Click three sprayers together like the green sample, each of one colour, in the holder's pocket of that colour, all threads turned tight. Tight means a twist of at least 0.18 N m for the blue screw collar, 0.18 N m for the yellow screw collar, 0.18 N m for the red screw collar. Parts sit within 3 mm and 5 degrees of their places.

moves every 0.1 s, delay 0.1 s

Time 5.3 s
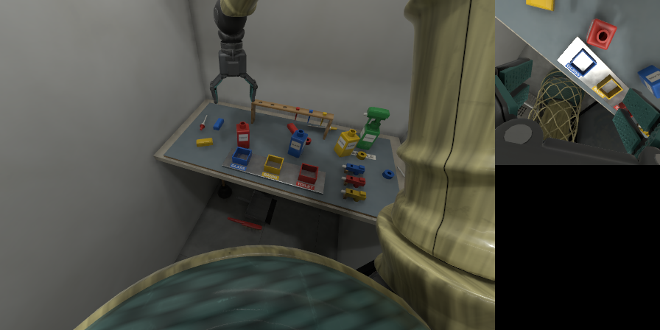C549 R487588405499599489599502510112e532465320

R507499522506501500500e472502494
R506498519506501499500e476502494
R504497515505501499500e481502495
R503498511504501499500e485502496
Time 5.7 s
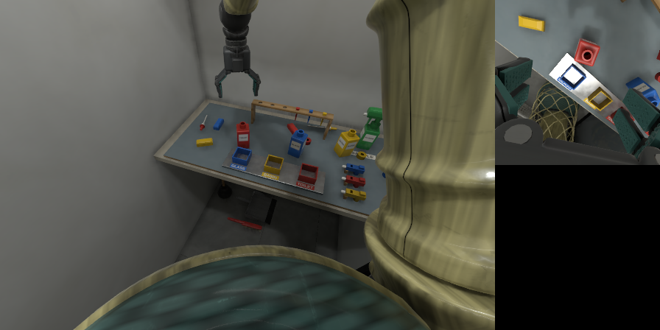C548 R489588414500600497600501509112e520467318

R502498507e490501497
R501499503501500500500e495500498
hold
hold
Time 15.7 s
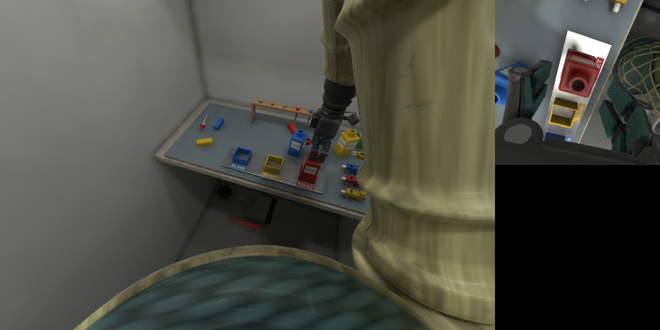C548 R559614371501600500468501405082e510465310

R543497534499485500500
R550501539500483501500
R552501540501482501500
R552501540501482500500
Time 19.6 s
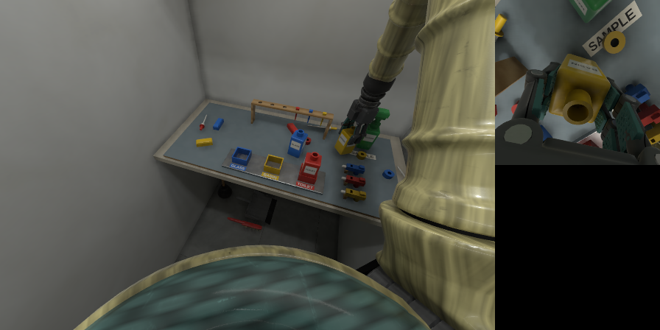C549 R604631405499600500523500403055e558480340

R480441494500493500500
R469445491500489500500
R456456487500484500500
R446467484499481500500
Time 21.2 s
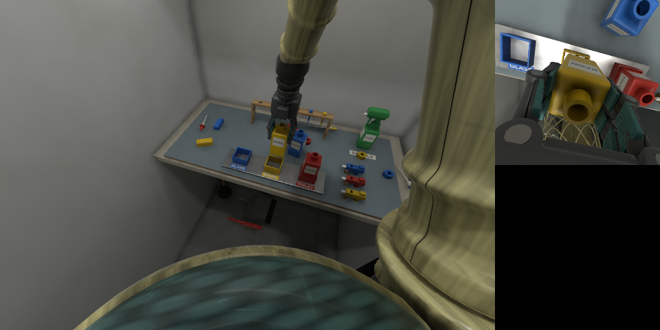C548 R526611382500600500593500464055e524460308

R498516499
R499505499
hold
hold
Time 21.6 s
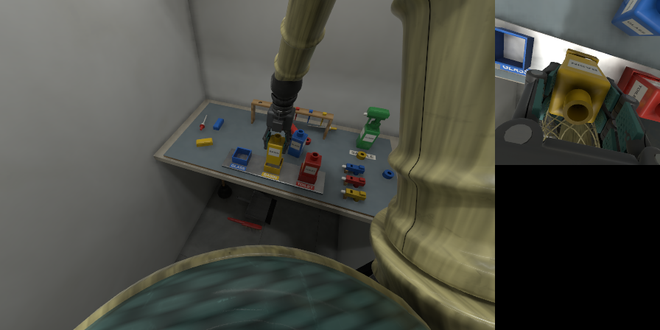C548 R524620382499600500594500466055e524463314

R501505499
R501509498501500500500
R501513498
R500514499
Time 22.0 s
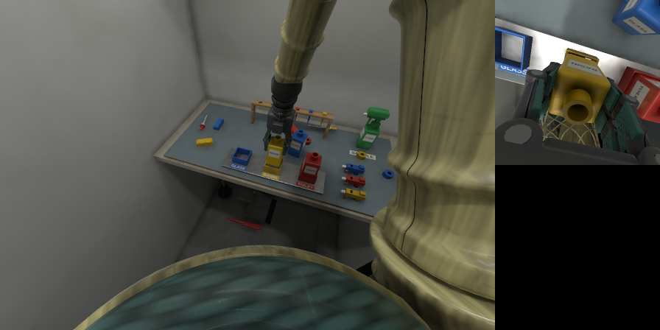C548 R524622381499600501594501466055e525464316

R500517500
R500517500
R500513499
R500508499
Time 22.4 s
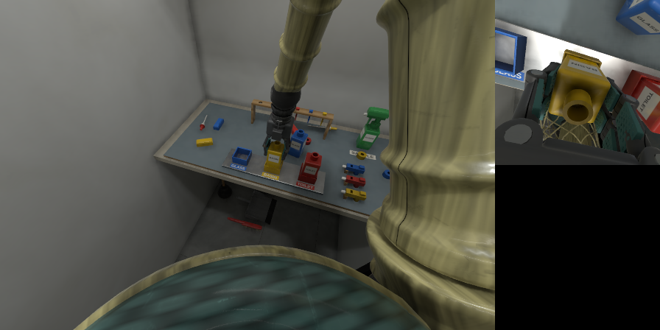C549 R524629381499600501594501466055e525467321

hold
R500501500500500500517
R499501500
hold
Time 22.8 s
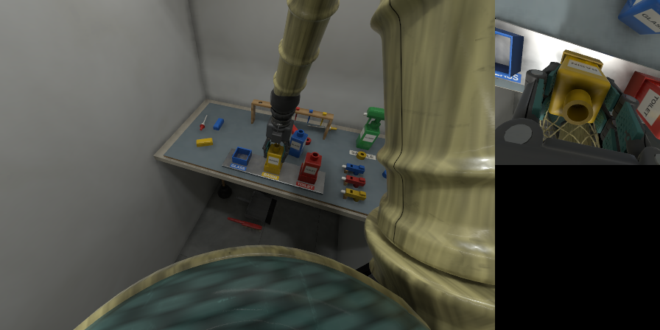C548 R524631381499600501594501466055e525468323

hold
hold
hold
hold
R500489500
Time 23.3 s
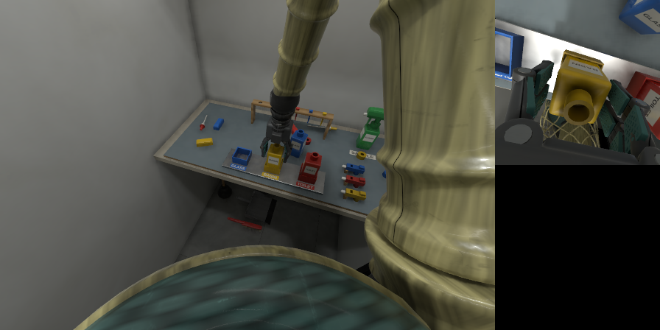C548 R524631381499600501594501466072e525468323

R500477500
R500466499
R500462500500500500510
R504465505500501500500
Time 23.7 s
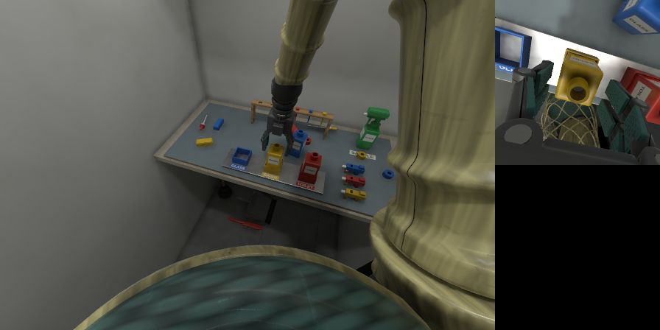C548 R524621381499600501594501466072e525464316

R511472510500503500500
R522484520499506500500
R532495529499508500500
R539501536500510500500
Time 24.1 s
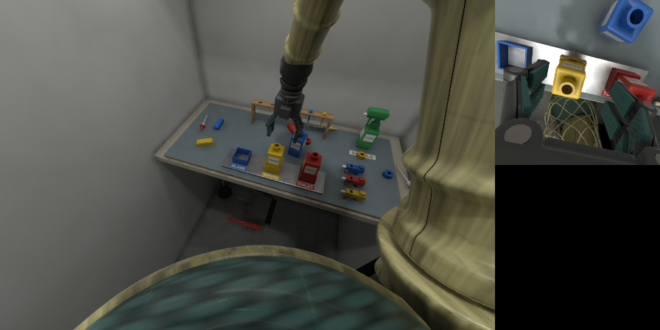C548 R531610388499600500592501460082e527460310

R541503538500511500500
R537505534500510499500
R530508527500507499500
R519514516500505499500
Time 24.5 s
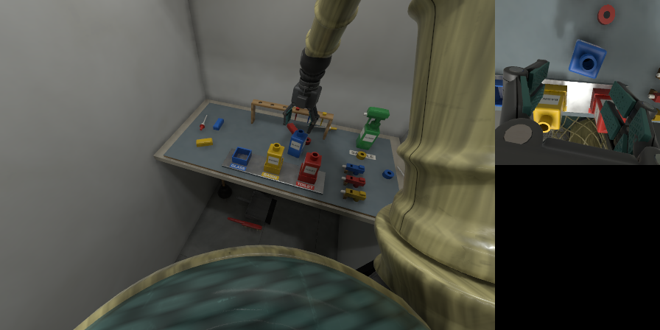C549 R548612402499600500585500447082e534465321

R509517507
R503512502
R500503500501500500500
R499499499
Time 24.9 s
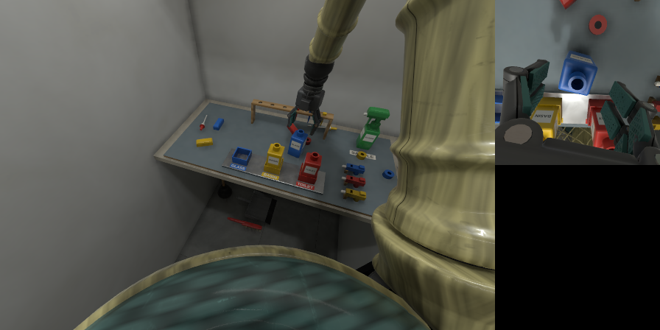C549 R552618405500600499583500444082e537470328

hold
R499500500
hold
R499506500500499500500
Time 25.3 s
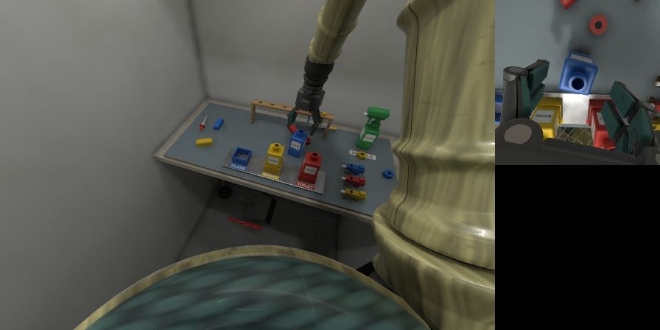C549 R552618405499600500583500444082e537470328

R499517499500498500500
R500527499500498500500
R500534499
R499530499
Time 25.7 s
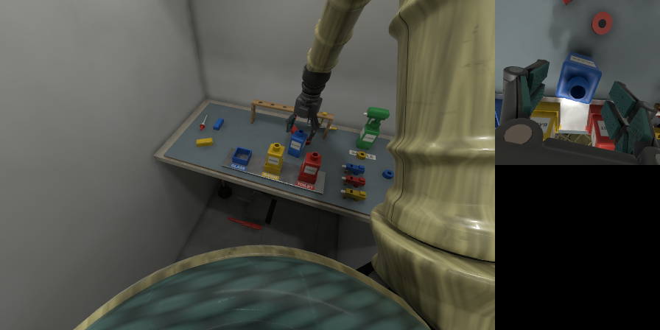C549 R552626405500600500584500446082e538473332

R499521499
R500511499
hold
hold
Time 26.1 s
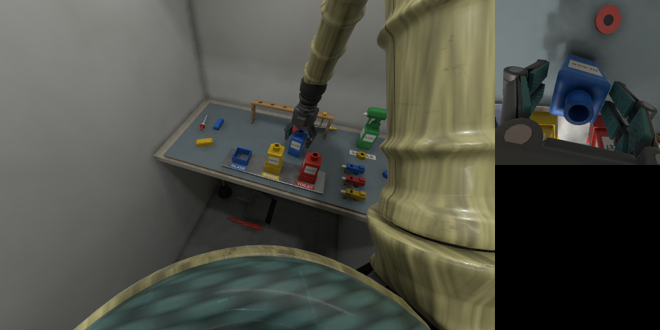C549 R552635405500600500584500446082e539478338

R500499500500500500460
R500500500500500500460
R500500500500500500460
R499500500500500500460
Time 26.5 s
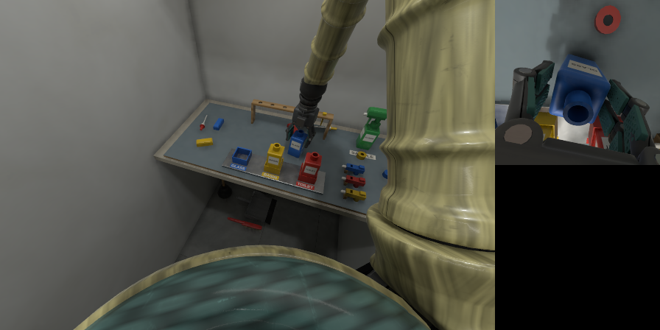C548 R552635405499600500584500446059e539478338

R499500500500500500490
R500500500500500500490
R500500500500500500490
hold
R501500499
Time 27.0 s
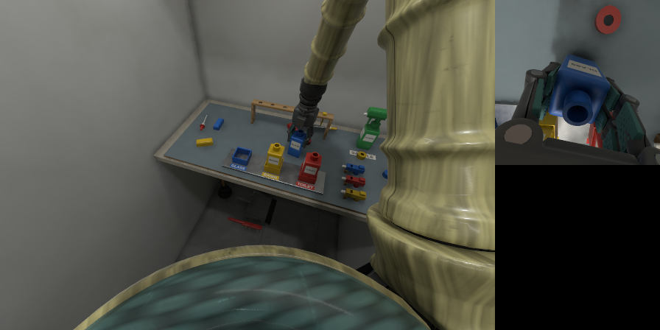C548 R552635405499600500584500446055e539478338

hold
R500500500
hold
hold
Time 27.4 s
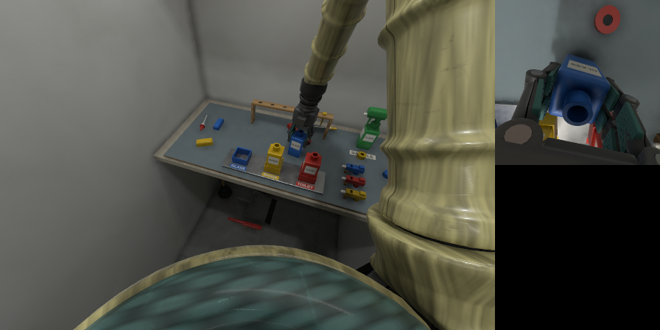C548 R552635405499600500584500446055e539478338

R500489500
R498475500
R495459499501499500500
R491449497
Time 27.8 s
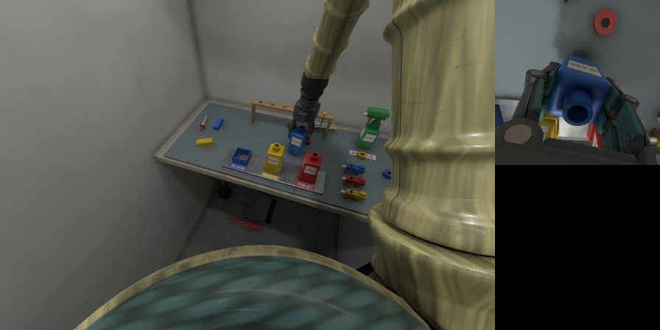C549 R551628405499600500584501446055e538475335

R483444496500498500500
R473447495499497500500
R463455493499496500500e472483466
R453464491499496500500e469487469
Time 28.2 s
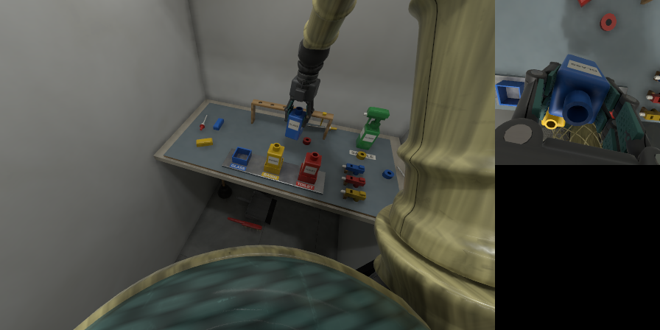C548 R545607404499600501586501449055e533464319

R445476489499495500500
R442486488500494500500
R441497488500494500500
R440505488500494501500
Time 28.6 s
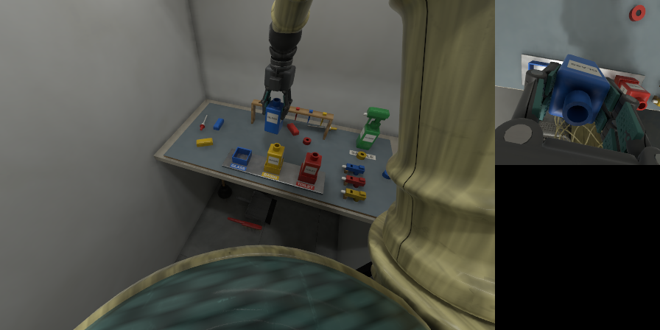C548 R519595399500600501590500456055e519461307

R443518489500494501500
R450530490500494501500e484511511
R463542493500496501500e496514524
R477546496500498501500
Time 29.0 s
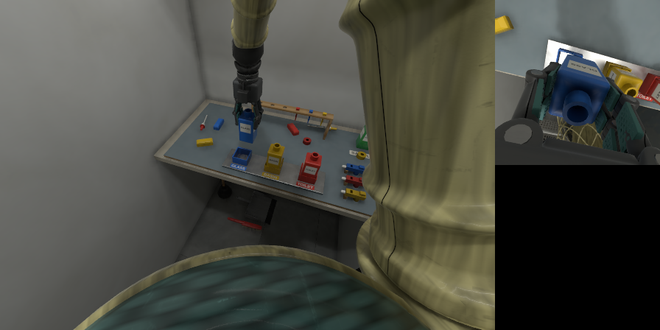C548 R496604394500600500593500464055e508464307

R489540498
R496529499500499501500
R499514499
R500504499
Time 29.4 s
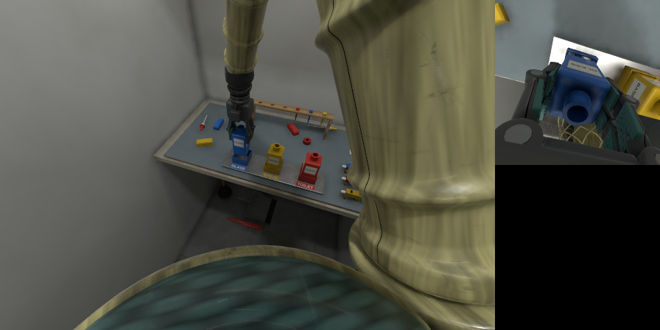C549 R491619393500600500594500466055e506470316

hold
hold
R501505500
R502510500
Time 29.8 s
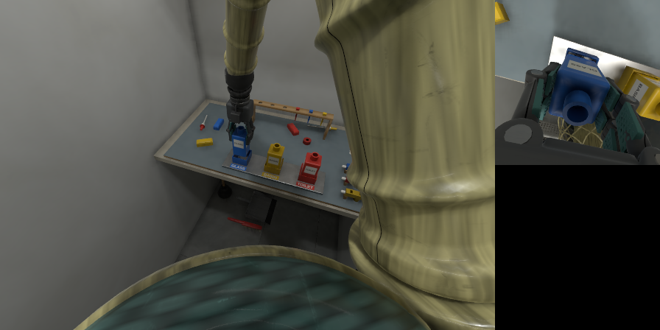C548 R491620393499600500594501466055e506471317

R501513500
R500514500
R500516500
R500516500
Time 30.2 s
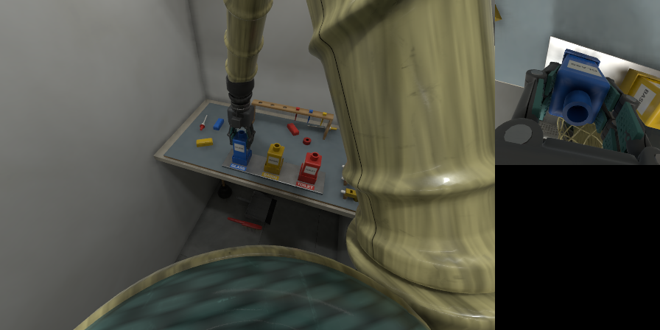C548 R492626393499600500594501466055e505473321

R500513500
R500508500
R500504499
R500501500500501500517
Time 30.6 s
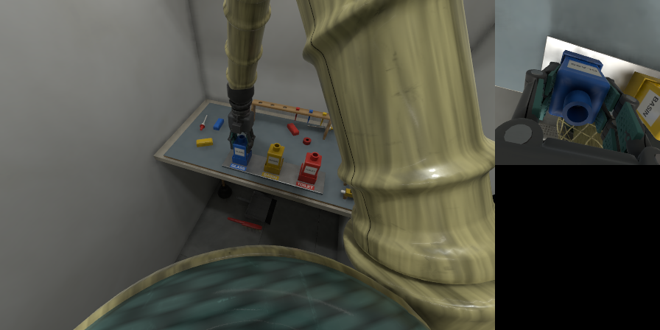C548 R492631394499600500594501466055e505476324

hold
R499501500
hold
hold
